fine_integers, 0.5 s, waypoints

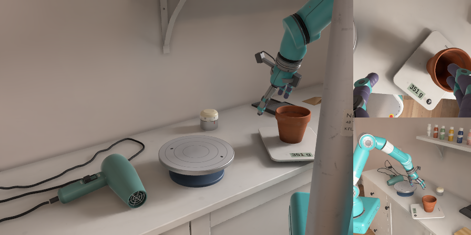R 440 239 989, 37 21 -90, 82 -54 21, 93, tips 0 -53 123, 10 53 123, -10 54 123. Camera -465 253 1317, 89 25 -38, 26 -97 -5
43973,23891,98865,-26634,-15081,-6841,9274,0,-5343,12252,967,5328,12321,-967,5415,12307

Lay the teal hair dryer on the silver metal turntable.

38077,30196,98132,-21174,-22635,-5626,8585,0,-5157,12251,967,4739,12313,-967,4787,12302
